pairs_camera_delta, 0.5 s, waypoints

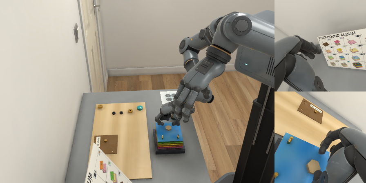R 143 156 1358, 2 82 57, -98 -11 18, 21, tips 17 21 108, 26 72 109, 6 44 74, -13 41 66. L 152 33 800, 3 82 58, 79 -37 49, 96, tips 17 13 122, 29 -106 123, 6 -107 125, -18 -107 121. Base. Camera 1858, -3 -82 -58

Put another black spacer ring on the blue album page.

R: position x=-80 y=-69 z=+37 rotation rx=+0.1 ry=+7.3 rz=+4.5 grip=+1 thumb thumb_x=+0 thumb_y=-1 thumb_z=+0 index index_x=-1 index_y=+1 index_z=+1 middle middle_x=+0 middle_y=+0 middle_z=+1 ring ring_x=+0 ring_y=+0 ring_z=+0 | L: position x=+0 y=+0 z=+0 | base forward=+0 left=+0 turn_left=+0.0
